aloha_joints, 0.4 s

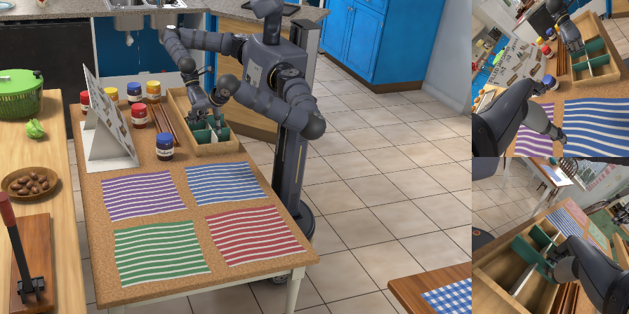R joints 94 34 -96 122 99 -47 -12, 357 23 86, 0 3 -100, -12 99 3, 0, tips 15 37 124, 21 54 126, 4 51 125, -13 48 122, -28 49 110. L joints 81 75 -57 104 117 -85 -37, 450 320 213, 0 0 -100, -35 94 0, 96, tips 15 12 123, 21 -106 124, 4 -106 125, -13 -107 122, -28 -104 102. Torso joints 582. Base. Camera 1034 1752 1035, -37 -77 -52, -91 41 5
[1.422, 1.314, -0.997, 1.808, 2.046, -1.490, -0.646, 1.00, 0.015, 0.012, 0.123, 0.021, -0.106, 0.124, 0.004, -0.106, 0.125, -0.013, -0.107, 0.122, -0.028, -0.104, 0.102, 1.648, 0.594, -1.667, 2.138, 1.720, -0.825, -0.204, 0.00, 0.015, 0.037, 0.124, 0.021, 0.054, 0.126, 0.004, 0.051, 0.125, -0.013, 0.048, 0.122, -0.028, 0.049, 0.110, 0.582, 0.000, 0.000, 0.000]

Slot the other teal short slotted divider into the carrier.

[1.422, 1.313, -0.997, 1.807, 2.046, -1.490, -0.646, 1.00, 0.015, 0.012, 0.123, 0.021, -0.106, 0.124, 0.004, -0.106, 0.125, -0.013, -0.107, 0.122, -0.028, -0.104, 0.102, 1.643, 0.593, -1.671, 2.137, 1.712, -0.822, -0.204, 0.01, 0.015, 0.048, 0.120, 0.020, 0.046, 0.123, 0.004, 0.048, 0.123, -0.012, 0.046, 0.121, -0.028, 0.050, 0.110, 0.582, 0.000, 0.000, 0.000]
